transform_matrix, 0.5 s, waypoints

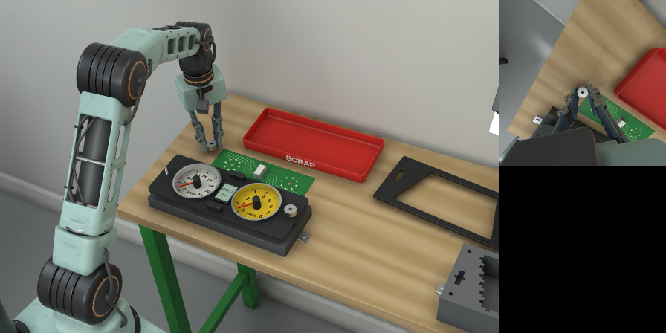R 543 148 4, 0 0 -100, 85 -53 0, 22. Base. Camera -358 -755 1163, 53 47 -70, 59 -80 -9
matrix: 0.529 0.848 0.000 0.543 0.848 -0.529 -0.004 0.148 -0.004 0.002 -1.000 0.004; gripper: 0.022
base: 0.000 0.000 0.000

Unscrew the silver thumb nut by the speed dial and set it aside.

matrix: 0.529 0.848 -0.001 0.544 0.848 -0.529 -0.005 0.148 -0.005 0.002 -1.000 0.004; gripper: 0.035
